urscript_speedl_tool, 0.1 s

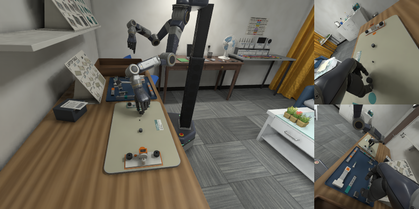R -191 251 1336, 0 100 -1, 16 -1 -99, 15, tips 15 26 124, 15 68 125, 6 43 74, -10 40 66, -21 39 60. L -73 467 710, 0 100 0, -61 0 80, 15, tips 15 -26 124, 16 -68 125, 7 -44 74, -10 -40 66, -21 -40 59. Base. Camera 1298, 3 51 86, 100 -5 0

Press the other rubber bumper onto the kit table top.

speedl(in_tool([0.000, 0.000, 0.000, 0.00, 0.00, 0.00]), a=5) # right
rq_move(215) # right
set_thumb([0.000, 0.000, 0.000]) # right
set_index([0.000, 0.000, 0.000]) # right
set_middle([0.000, 0.000, 0.000]) # right
set_ring([0.000, 0.000, 0.000]) # right
set_little([0.000, 0.000, 0.000]) # right
speedl(in_tool([0.000, 0.000, 0.000, 0.00, 0.00, 0.00]), a=5) # left
rq_move(216) # left
set_thumb([0.000, 0.000, 0.000]) # left
set_index([0.000, 0.000, 0.000]) # left
set_middle([0.000, 0.000, 0.000]) # left
set_ring([0.000, 0.000, 0.000]) # left
set_little([0.000, 0.000, 0.000]) # left
set_base([0.000, 0.000, 0.00])
